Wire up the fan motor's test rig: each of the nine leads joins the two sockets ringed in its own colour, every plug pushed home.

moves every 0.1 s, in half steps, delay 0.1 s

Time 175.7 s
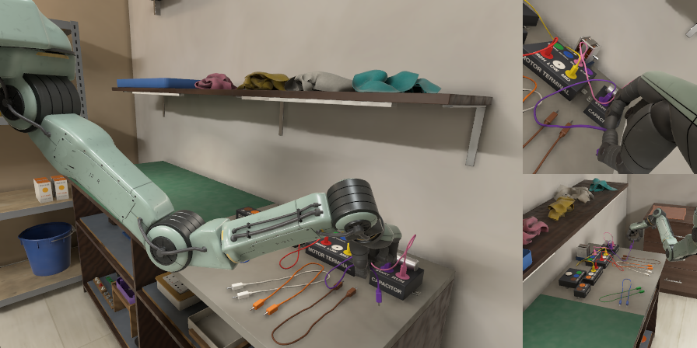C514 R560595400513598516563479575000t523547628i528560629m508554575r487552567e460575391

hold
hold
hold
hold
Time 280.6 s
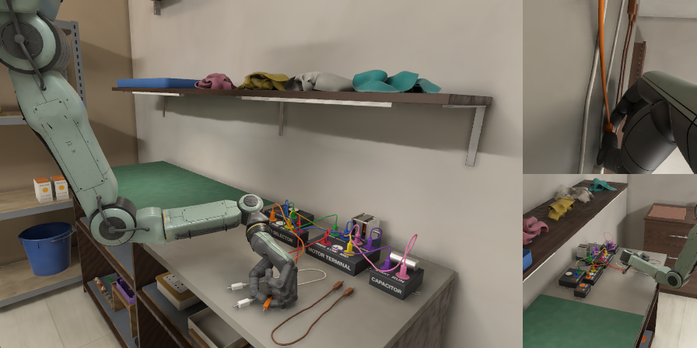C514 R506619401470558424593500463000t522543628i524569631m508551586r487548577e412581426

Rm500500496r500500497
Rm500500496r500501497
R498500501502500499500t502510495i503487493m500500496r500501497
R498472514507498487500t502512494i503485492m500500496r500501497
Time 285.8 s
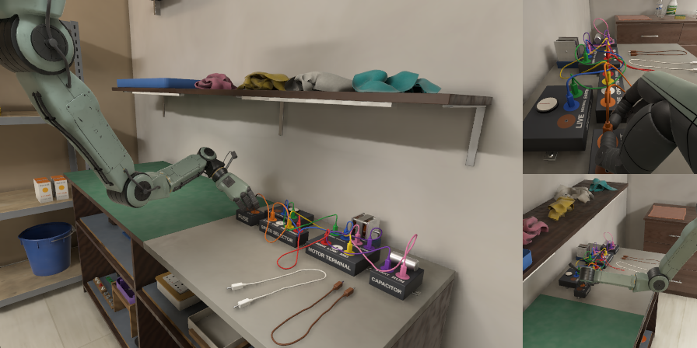C514 R496606523554581522543495410000t524542628i524568631m508554576r486551567e408571462

R500512500t501514493i503487492
R502512499t501517491i503484490
R502512499t502519490i504482489
R502514499t502521489i502479487m500500499
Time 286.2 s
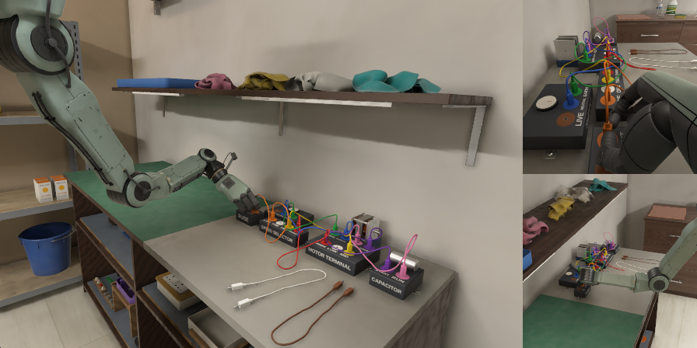C514 R496608523555581522543495410000t523543628i526568631m508554576r486551567e408571462

R501516497t503523487i503477484
R501518497t504526485i506475482
R501518497
hold
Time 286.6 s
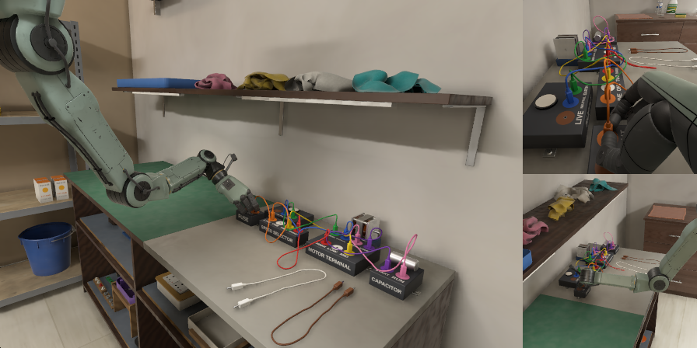C514 R496609523555581522543495410000t523543628i525569632m508554576r486551567e408571461

hold
R502508499t502514493i503486492
R500502500t500501500i500499500
Rt500499500i499500500
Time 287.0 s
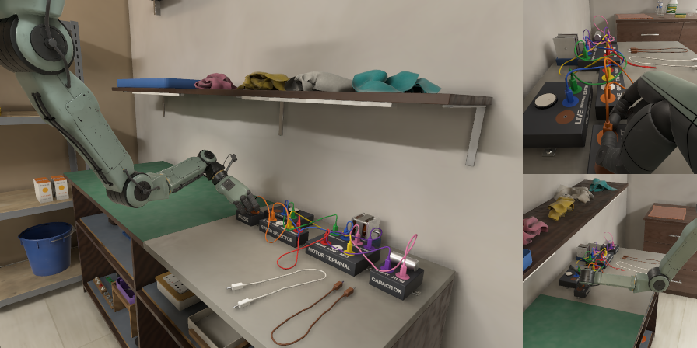C514 R496609523554581522543495410000t524543628i527568632m508554576r486551567e408571462

R501498497502500499500i498500500
R494484479509500496500i499500500
R486472453515500490500t500500499i500501500
R484468419t500498499i499504500
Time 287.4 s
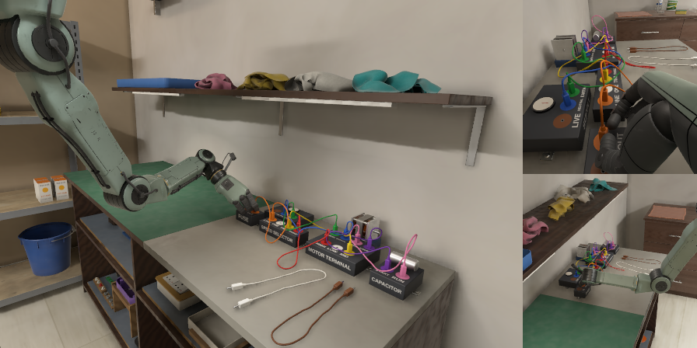C514 R495607521556579525543498410005t523538629i524569632m508554576r486551567e407573459

R487472386498498496500t500496498i499509499m500499505r500498504
R493478378483494502500t499495501i499507499m500499507r500497507
R496486377469492509500t499498501m500500507r500497508
R498490380461490515500m500500507r500499507
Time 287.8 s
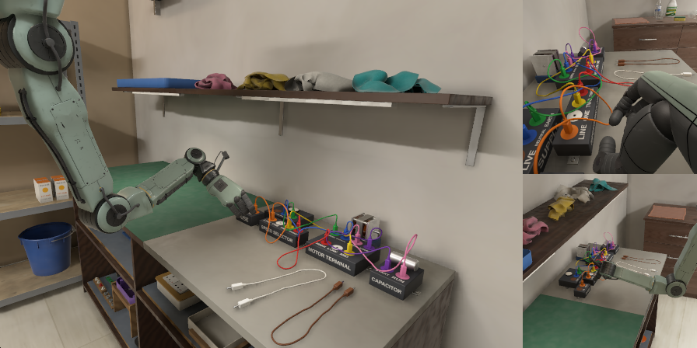C514 R492601496555580523546493412011t523535628i523577631m508553581r487549572e399581441

R501494381456488520500m500500507r500500505
R503496380451490527500r500500504
R504498382446490531500r500500502
R506502383446492536500m499500501
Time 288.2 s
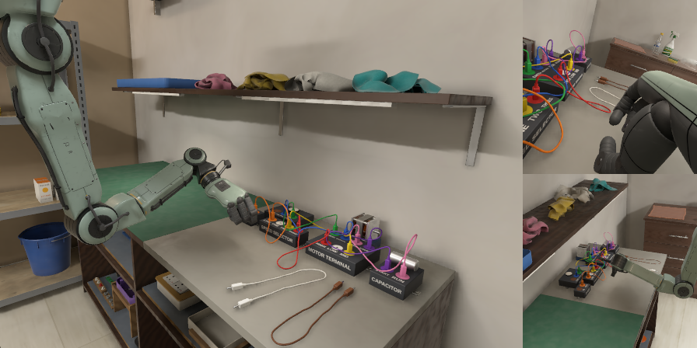C514 R491600469539592497557474422010t522536629i523577631m508553588r487548579e396584430

R506506383447494542500
R508508382450496547500m500500501
R511510383453498553500
R511514383457502557500
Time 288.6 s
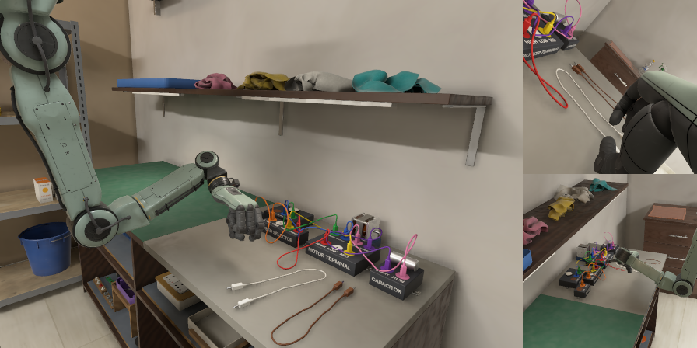C514 R491602441508593463571469437010t522536629i523577631m508553589r487548579e398584428

R510518381462506557500
R513522379467510559500
R513528384474512560500
R511532405480512550500
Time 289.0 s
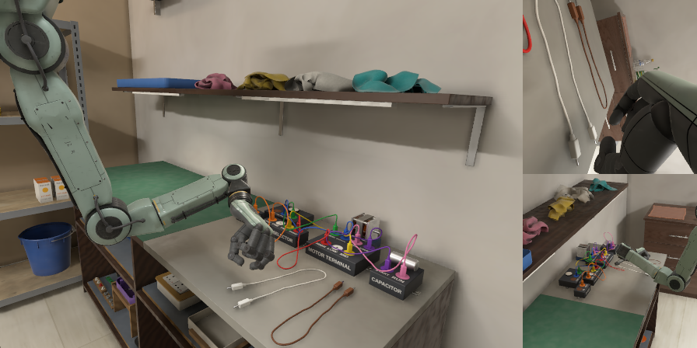C514 R492606414466574442578487439010t522536629i523577631m508553590r487548579e407582428

R507532429486512538500
R504520462491506522500
hold
hold
